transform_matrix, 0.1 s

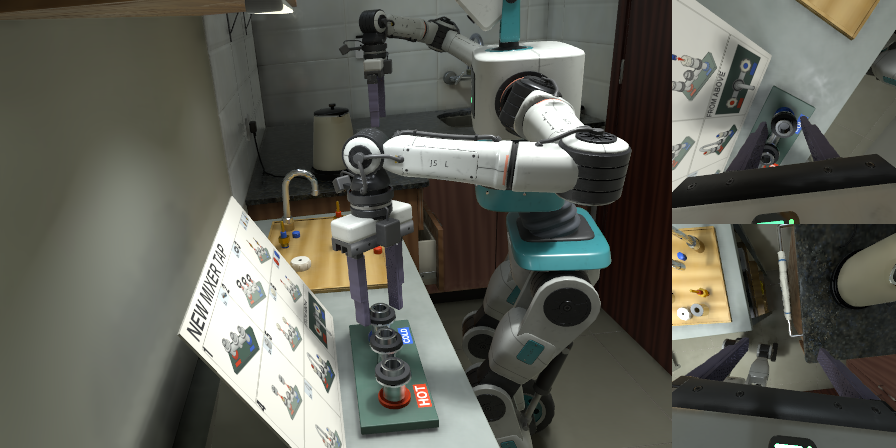R 400 -241 1070, 0 0 -100, 0 -100 0, 128. L 306 537 913, -2 4 -100, -64 -77 -2, 61. Base. Camera 188 1274 1367, 22 -90 -37, -98 -20 -9
right matrix: 1.000 -0.001 0.000 0.400 -0.001 -1.000 0.000 -0.241 0.000 0.000 -1.000 1.070; gripper: 0.128
left matrix: 0.767 -0.641 -0.023 0.306 -0.640 -0.767 0.043 0.537 -0.045 -0.018 -0.999 0.913; gripper: 0.061
base: 0.000 0.000 0.000

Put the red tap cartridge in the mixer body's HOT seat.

left matrix: 0.767 -0.642 -0.023 0.306 -0.640 -0.767 0.042 0.537 -0.045 -0.018 -0.999 0.914; gripper: 0.042
